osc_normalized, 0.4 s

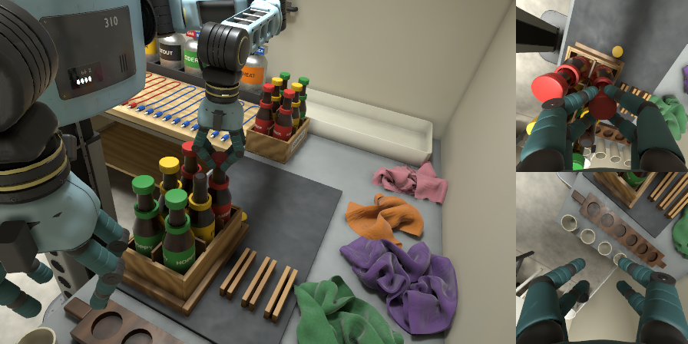R 429 -350 311, 0 0 -100, 81 59 0, 43, tips 18 -30 131, 19 29 131, -19 29 131, -19 -29 131. L 389 13 242, 0 0 -100, 93 37 0, 6, tips 21 10 129, 19 -12 130, -19 -11 129, -19 13 130. Base. Camera 651 -456 608, -28 76 -59, 90 42 11

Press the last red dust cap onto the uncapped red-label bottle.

[0.002, 0.000, -0.001, 0.000, 0.000, 0.000, 0.24, 0.000, 0.000, 0.000, 0.000, 0.000, 0.000, 0.000, 0.000, 0.000, 0.000, 0.000, 0.000, 0.000, 0.000, 0.000, 0.000, 0.000, 0.000, 0.47, 0.010, 0.175, 0.053, 0.000, -0.225, 0.086, 0.000, -0.212, 0.079, 0.000, 0.226, 0.087, 0.000, 0.000, 0.000]
